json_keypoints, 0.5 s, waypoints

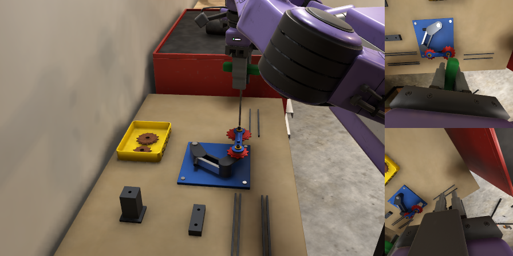R 333 -350 186, 0 0 -100, -61 -79 0, 17. L 354 -124 194, 0 -1 -100, -41 -91 1, 21. Base. Camera 479 593 506, -2 -86 -51, -100 4 -3
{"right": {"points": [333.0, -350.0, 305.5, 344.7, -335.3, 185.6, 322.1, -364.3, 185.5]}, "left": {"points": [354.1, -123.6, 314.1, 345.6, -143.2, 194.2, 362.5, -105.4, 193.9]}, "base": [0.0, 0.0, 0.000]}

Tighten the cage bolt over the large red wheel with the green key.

{"right": {"points": [333.3, -350.0, 305.6, 344.9, -335.5, 185.6, 322.2, -364.2, 185.5]}, "left": {"points": [353.2, -122.2, 315.0, 361.7, -128.2, 195.0, 345.7, -116.2, 194.9]}, "base": [-0.2, 0.0, 0.000]}
